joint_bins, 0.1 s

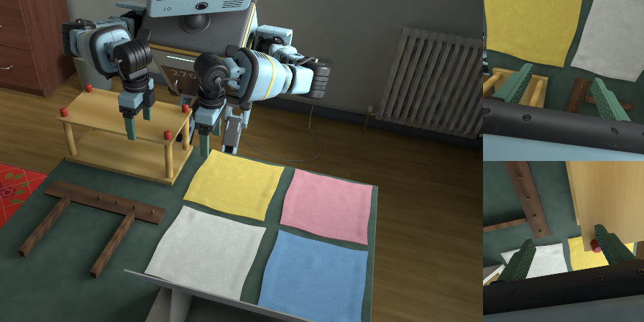R joints 143 6 -85 66 104 -104 -27, 569 -10 233, -1 0 -100, -100 1 1, 86. L joints 145 33 -87 84 104 -105 -38, 567 191 231, -1 1 -100, 100 -1 -1, 85. Torso joints 263. Base. Camera 1485 470 981, -75 -16 -65, -26 96 7

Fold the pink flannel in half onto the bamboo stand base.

128 128 128 128 128 128 128 199 128 128 128 128 128 128 128 197 128 126 136 128
